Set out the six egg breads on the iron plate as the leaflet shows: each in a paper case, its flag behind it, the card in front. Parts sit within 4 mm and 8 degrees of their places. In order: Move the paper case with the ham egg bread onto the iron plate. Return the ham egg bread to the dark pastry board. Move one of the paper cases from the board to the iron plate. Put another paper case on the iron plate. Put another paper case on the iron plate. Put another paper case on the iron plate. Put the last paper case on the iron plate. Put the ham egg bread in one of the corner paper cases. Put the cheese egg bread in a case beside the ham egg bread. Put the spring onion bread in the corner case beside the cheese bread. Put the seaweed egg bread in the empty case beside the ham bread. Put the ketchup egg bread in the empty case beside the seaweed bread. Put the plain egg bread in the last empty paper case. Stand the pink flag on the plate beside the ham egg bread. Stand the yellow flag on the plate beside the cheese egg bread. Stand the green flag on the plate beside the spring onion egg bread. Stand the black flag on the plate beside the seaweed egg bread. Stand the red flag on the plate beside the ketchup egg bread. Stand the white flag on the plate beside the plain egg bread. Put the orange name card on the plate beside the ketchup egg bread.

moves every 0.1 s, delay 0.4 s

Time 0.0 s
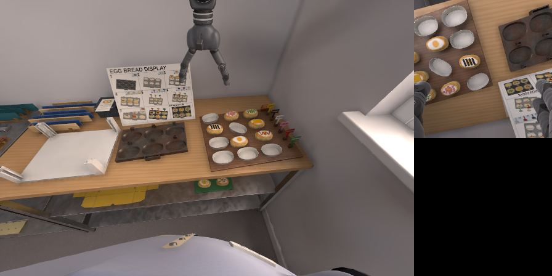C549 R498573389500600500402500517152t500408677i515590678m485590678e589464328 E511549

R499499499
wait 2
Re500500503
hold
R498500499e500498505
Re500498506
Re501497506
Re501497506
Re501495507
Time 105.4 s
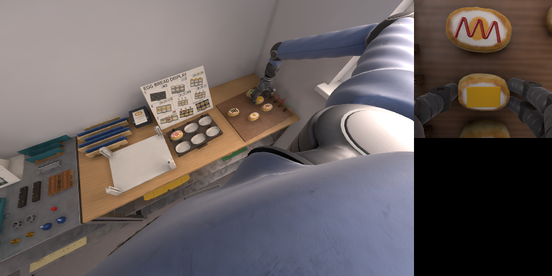C561 R599704450500600500410500457072t500452677i515547679m485546678e642556368 E469560

R467485483499499499500
R460486480
R455487477500499500500
R453486476500499500500e492497507
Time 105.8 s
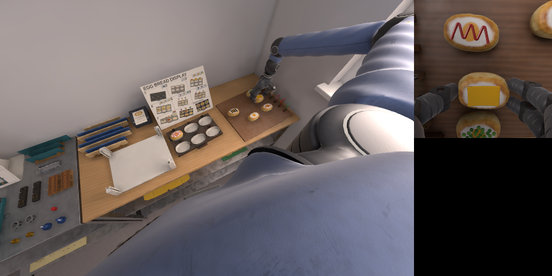C561 R595697448500600501410500457072t500452677i515547679m485546678e644555366 E469560

R454486474499499500500e489497510
R453486475499499500500e486497513
R453490475499498500500
R452492475
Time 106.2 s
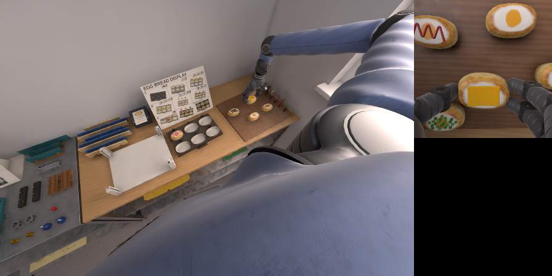C561 R577692439500600501410501456072t500452677i515547679m485546678e643554367 E469560

R452495475
R451497474500499500500
R451499475500498500500
R451500475e470504520
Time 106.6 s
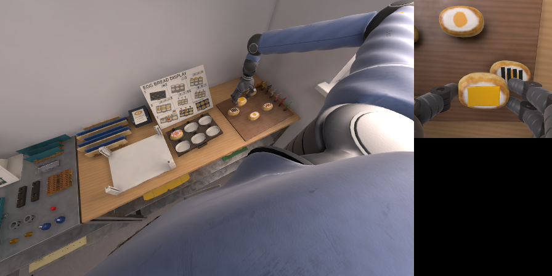C561 R557686428501600501411501454072t500452677i515547679m485546678e638551372 E469560

R452503475499499501500e468503520
R452504475500499501500e467506519
R452505474500498500500e466507519
R452504474e462508519
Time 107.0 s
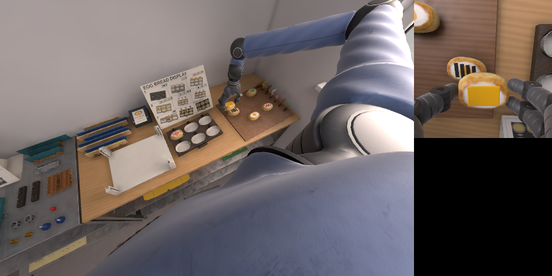C561 R535686417501600501412501452072t500452677i515547679m485546678e628553380 E469560

R452504475e463510517
R451504474500499501500e460510516
R451504475500498501500e459509515
R453505475e455509514
